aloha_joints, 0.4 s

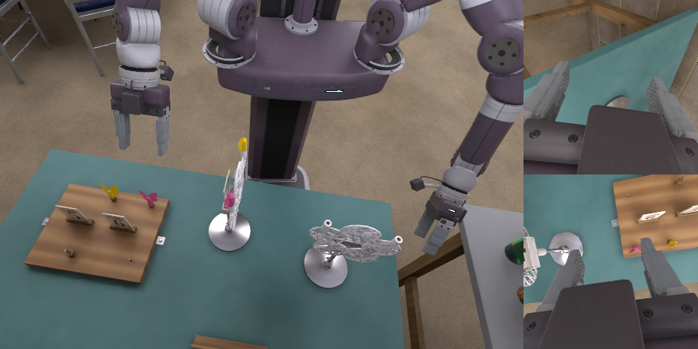R joints 41 -4 28 134 -80 -15 50, 333 -353 322, 48 -9 -87, -16 -99 1, 68. L joints 37 32 72 63 103 36 -71, 451 325 97, 59 -27 -76, 69 -32 65, 92. Torso joints 799. Base. Camera 725 -154 829, -54 7 -84, 2 100 6
[0.649, 0.564, 1.256, 1.098, 1.793, 0.628, -1.236, 0.98, 0.724, -0.078, 0.485, 2.335, -1.390, -0.260, 0.876, 0.72, 0.799, 0.000, 0.000, 0.000]

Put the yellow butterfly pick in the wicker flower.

[0.649, 0.565, 1.256, 1.097, 1.796, 0.630, -1.232, 0.98, 1.075, 0.207, 0.694, 2.040, -1.413, -0.432, 0.612, 0.72, 0.799, 0.000, 0.000, 0.000]
